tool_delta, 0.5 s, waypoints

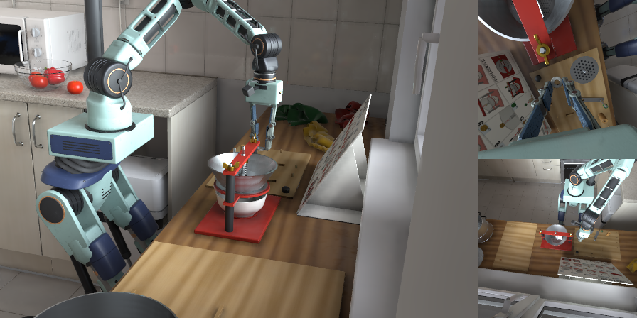R 85 508 1539, 1 100 -1, -94 1 35, 27. Base. Camera 663, 1 34 94, 100 -3 0

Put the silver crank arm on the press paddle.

R560495410500500453494 B500500500
